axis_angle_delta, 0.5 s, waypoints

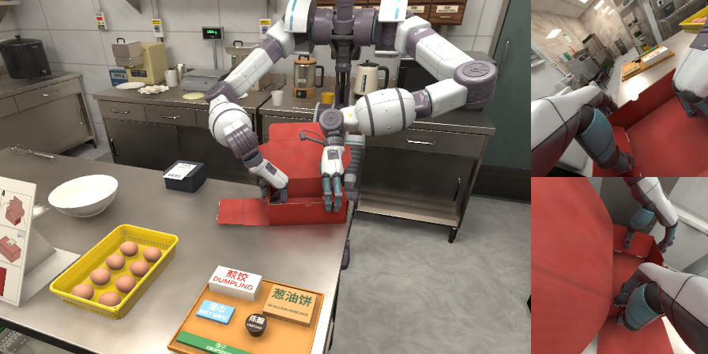R 708 -114 821, -13 -17 -98, 2 98 -17, 0, tips 15 43 154, 31 55 150, 6 66 151. L 710 83 866, 15 7 -99, -94 -30 -16, 85, tips 22 -6 153, 30 -113 154, 5 -111 155. Base. Camera 1638 207 1464, -82 -30 -49, -33 94 -2

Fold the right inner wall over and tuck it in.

right position: -0.1 -0.2 -2.3; rotation: -0.16 0.88 -0.44 1.5; gripper: 0.1; thumb: 0.9 3.4 -1.3; index: -0.1 -0.6 -0.3; middle: 0.0 -0.7 -0.1
left position: 0.2 0.2 -0.7; rotation: 0.73 -0.45 -0.52 4.9; gripper: 8.3; thumb: -0.1 0.0 0.0; index: -0.1 0.4 0.0; middle: 0.0 0.2 0.0
base: 0.0 0.0 0.0
